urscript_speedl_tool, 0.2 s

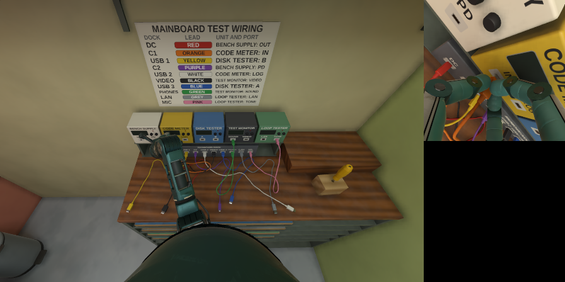R -192 603 501, 3 63 78, 88 -39 27, 4, tips 0 -14 151, 2 1 146, -12 7 152. Base. Head 0 50. Camera 763, 0 77 64, 100 0 0

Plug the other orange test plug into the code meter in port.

speedl(in_tool([0.013, 0.005, 0.021, -0.10, 0.17, -0.01]), a=5)
rq_move(255)
set_thumb([0.000, 0.000, 0.000])
set_index([0.000, 0.000, 0.000])
set_middle([0.000, 0.000, 0.000])
set_base([0.000, 0.000, 0.00])
set_head([0.00, 0.00])
